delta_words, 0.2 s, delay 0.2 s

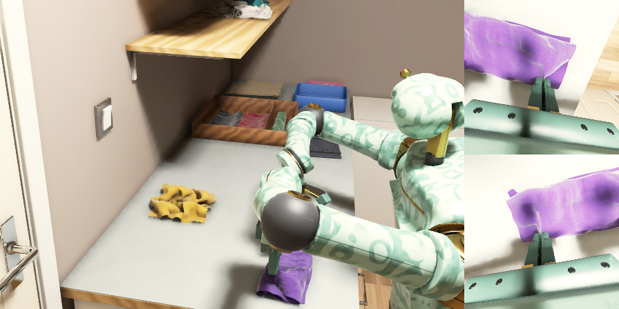R 157 686 1088, -3 100 2, -28 1 -96, 2. L 115 685 950, -2 100 0, -28 0 -96, 2. Base. Camera 740, 1 39 92, 100 -3 0

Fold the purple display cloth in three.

R left 12 down 26 away 4 cw 1 open 1 L left 13 down 26 away 4 cw 1 open 1 B500500500
